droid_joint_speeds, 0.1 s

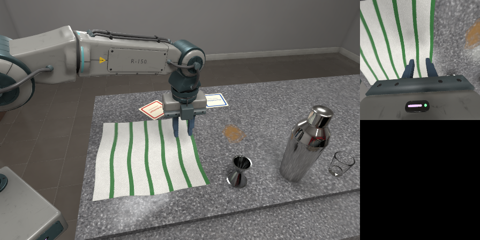R joints -57 39 8 65 -5 76 -70, 361 538 75, 0 0 -100, 72 69 0, 30. Torso joints 569. Camera 618 110 518, -41 66 -63, 83 55 3

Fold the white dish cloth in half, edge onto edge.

[-0.02, 0.18, 0.01, 0.04, -0.03, -0.22, 0.04, 0.73, 0.000]
